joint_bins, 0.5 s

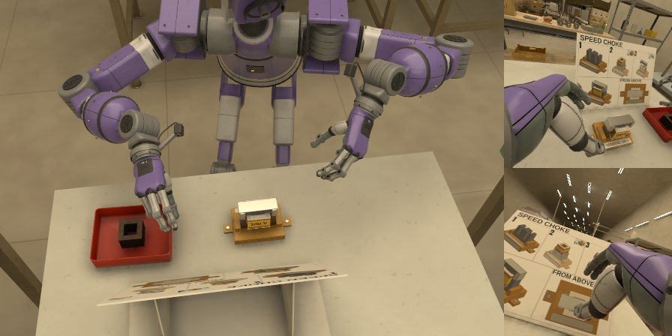R joints 100 54 -52 116 -147 46 -117, 649 -128 152, 56 40 -72, 77 6 64, 54, tips 15 12 124, 23 81 126, 7 81 125, -10 40 66. L joints 131 83 -70 131 -94 54 -97, 488 177 185, 15 -70 -70, -98 -21 0, 68, tips 15 -5 125, 24 -88 125, 6 -88 125, -10 -40 66. Torso joints 254. Base. Camera 1174 84 1056, -60 -5 -80, -8 100 0

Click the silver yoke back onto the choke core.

done
